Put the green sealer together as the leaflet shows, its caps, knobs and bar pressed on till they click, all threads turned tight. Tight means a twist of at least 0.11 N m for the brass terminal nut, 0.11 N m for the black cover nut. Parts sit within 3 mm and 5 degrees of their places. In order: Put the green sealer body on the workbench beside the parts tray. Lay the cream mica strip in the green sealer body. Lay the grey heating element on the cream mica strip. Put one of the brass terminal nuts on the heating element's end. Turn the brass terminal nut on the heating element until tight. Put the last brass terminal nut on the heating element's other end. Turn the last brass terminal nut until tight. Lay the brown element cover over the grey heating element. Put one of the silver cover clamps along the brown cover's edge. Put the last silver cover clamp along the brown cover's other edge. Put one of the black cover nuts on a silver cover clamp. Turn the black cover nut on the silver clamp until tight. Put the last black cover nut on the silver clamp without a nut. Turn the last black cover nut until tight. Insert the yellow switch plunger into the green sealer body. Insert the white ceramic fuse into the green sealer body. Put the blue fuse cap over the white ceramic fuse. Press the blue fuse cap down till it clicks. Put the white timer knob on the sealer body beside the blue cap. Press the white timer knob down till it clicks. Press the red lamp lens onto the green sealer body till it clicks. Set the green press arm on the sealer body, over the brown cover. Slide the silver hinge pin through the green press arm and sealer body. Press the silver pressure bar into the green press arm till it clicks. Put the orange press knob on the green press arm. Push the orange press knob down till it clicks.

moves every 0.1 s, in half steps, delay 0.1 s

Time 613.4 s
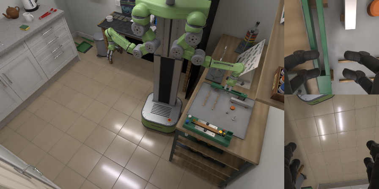C552 R419804604500600500440500420126t518426647i518574647m482574647r482426647e483764568 L672821506500600499445499416040t518528631i518472631m482472631r482528631e599749528

L509516522502490499500
L503512510
hold
hold
L499500498500500500500
hold
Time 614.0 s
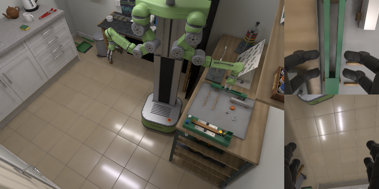C552 R419804604500600500440500420126t518426647i518574647m482574647r482426647e483764568 L673824509500600500449500414040t518528631i518472631m482472631r482528631e599750528

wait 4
L499500498
hold
hold
hold
L500504500
L498510501
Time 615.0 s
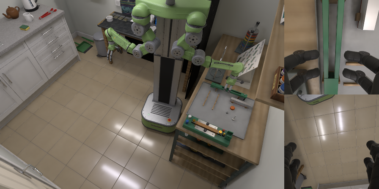C552 R419804604500600500440500420126t518426647i518574647m482574647r482426647e483764568 L673824509500600500449500414040t518528631i518472631m482472631r482528631e599750528

L496518502
L496522502
L498524501
L500520500
L500516500
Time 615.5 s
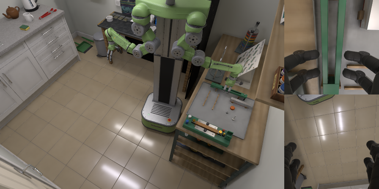C552 R419804604500600500440500420126t518426647i518574647m482574647r482426647e483764568 L672829509500600500449500414040t518528631i518472631m482472631r482528631e599752528

L500510500
hold
hold
hold
Lt500494500i500506500m500506500r500494500
Li500512500m500511500r500489500
